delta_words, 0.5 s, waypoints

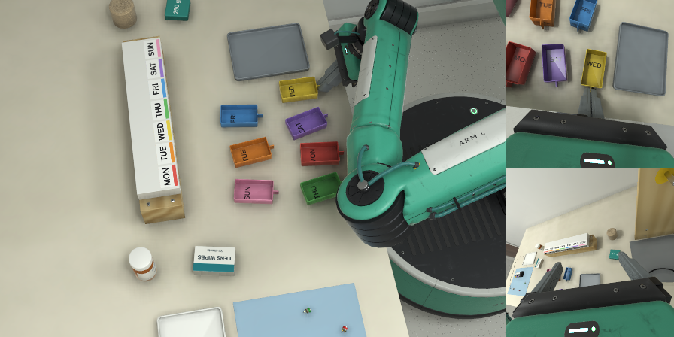R -61 964 998, -66 63 -42, -31 29 91, 110. L 116 1225 794, -48 87 -6, -14 -1 99, 1. Camera 1245, -2 89 45, 100 2 0

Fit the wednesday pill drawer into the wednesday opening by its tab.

R tipaway 0 L left 30 up 41 near 25 close 1
